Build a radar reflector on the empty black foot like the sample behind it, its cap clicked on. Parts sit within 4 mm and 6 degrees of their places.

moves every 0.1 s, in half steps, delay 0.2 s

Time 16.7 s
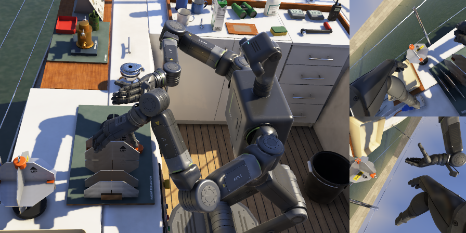C544 R478734514401510496502481402096t515488623i521606624m504606625r487607622l472604602e526736619 L482738458500600500600500509096t515512623i521394624m504394625r487393622l472396602e547742418

R555554498474528439500e483496456
R557546502483526446500e488492455
R558548506490526454500e487498459
R557540510495524460500
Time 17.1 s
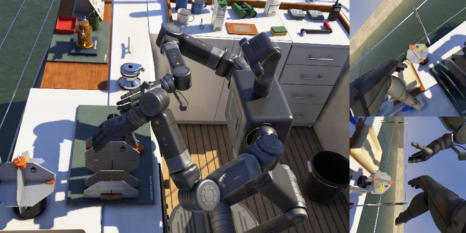C544 R488748513415553506472465411096t515488623i521606624m504606625r487607622l472604602e523735611 L482738458500600500600500509096t515512623i521394624m504394625r487393622l472396602e547742418

R557534512500524465500
R552528513502522468500
R548522515503518474500
R544520516504516478500
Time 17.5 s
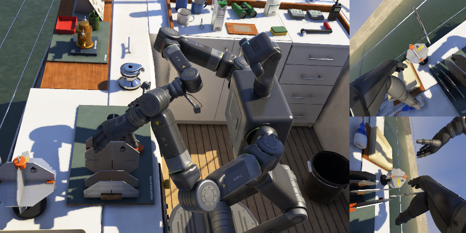C544 R500757515435574517449473419096t515488623i521606624m504606625r487607622l472604602e520734603 L482738458500600500600500509096t515512623i521394624m504394625r487393622l472396602e547742418

R540516517505514483500
R534512514504512487500
R526508513504510489500
R521504510503508492500
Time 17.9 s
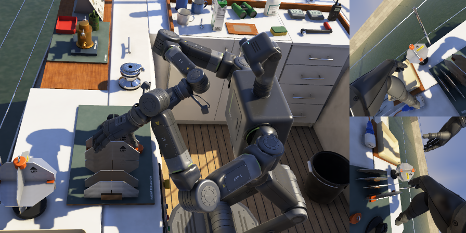C544 R508761518447581524438482424096t515488623i521606624m504606625r487607622l472604602e519734598 L482738458500600500600500509096t515512623i521394624m504394625r487393622l472396602e547742418

R515502507503504494500
R509500506
hold
hold
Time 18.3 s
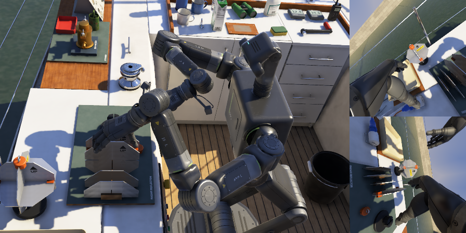C544 R513763520454584529433488427096t515488623i521606624m504606625r487607622l472604602e519733595 L482738458500600500600500509096t515512623i521394624m504394625r487393622l472396602e547742418

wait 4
R503496505
hold
hold
hold
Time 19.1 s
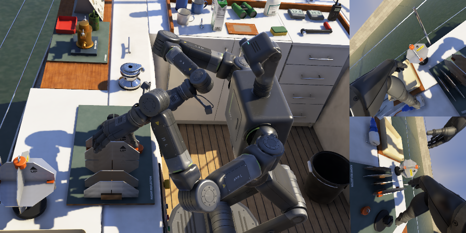C544 R513763520454584529433488427096t515488623i521606624m504606625r487607622l472604602e519733596 L482738458500600500600500509096t515512623i521394624m504394625r487393622l472396602e547742418

R505510483505492505500t500505501i500495501m500495500r500495500l500497502e501488482 L504502499496512501500t500495501i500505501m500505500r500505500l500503502e510496490
R507522461512484510500t500510501i500490501m500489500r500489500l500492504e504474464 L509508494494522501500t500490501i500510501m500511500r500511500l500508504e522494478
R510532443518476513500t500511501i500488501m500488500r500488500l500491504e499478447 L513512486492532501500t500489501i500512501m500512500r500512500l500509504e528504470
R512536435520472516500t500513500i500488500m500488500r500488500l501492504e496494442 L513516484489534502500t500487500i500512500m500512500r500512500l501508504
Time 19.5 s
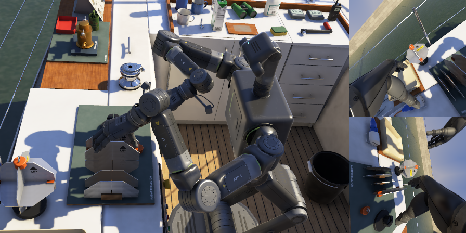C544 R513763519453583529434489426096t515489623i521604625m504605625r488605622l472604603e519732595 L482738458500600500600500506096t515511623i521396625m504395625r488395622l472396603e547742418

R510540435520470516500t500512500i500489500m500488500r500488500l501494503e496504440 L513514486489536502500t500488500i500511500m500512500r500512500l501506503
R507548438518470515500t500512500i500489500m500488500r500488500l500490502 L512516488489536502500t500488500i500511500m500512500r500512500l500510502
R502558441518470515500t500513500i500489500m500488500r500488500l500489502 L512514488489538502500t500487500i500511500m500512500r500512500l500511502
R498570443518470515500t500501500i500497500m500496500r500495500l500492500e497540447 L514516488489538502500t500499500i500503500m500504500r500505500l500508500
